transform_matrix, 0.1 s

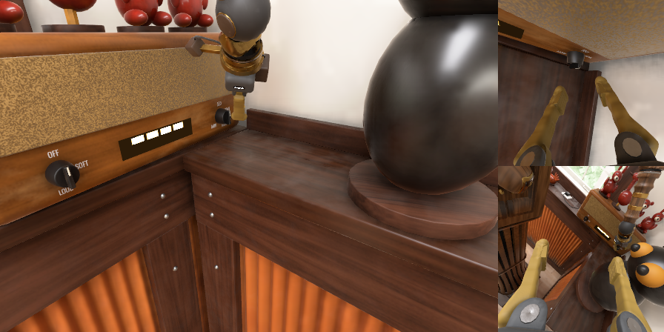R 401 -56 267, -30 87 -39, 86 43 29, 100. L 593 416 95, 52 48 -70, 61 37 70, 48. Camera 165 57 215, 71 56 -43, 62 -79 -1
right matrix: -0.417 0.856 -0.304 0.401 0.247 0.429 0.869 -0.056 0.875 0.287 -0.391 0.267; gripper: 0.100
left matrix: -0.594 0.610 0.524 0.593 0.798 0.367 0.478 0.416 0.099 0.703 -0.705 0.095; gripper: 0.048

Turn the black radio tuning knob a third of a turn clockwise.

right matrix: -0.418 0.857 -0.303 0.401 0.247 0.428 0.870 -0.056 0.874 0.288 -0.390 0.267
left matrix: -0.705 0.477 0.524 0.597 0.698 0.338 0.631 0.426 0.124 0.811 -0.572 0.075
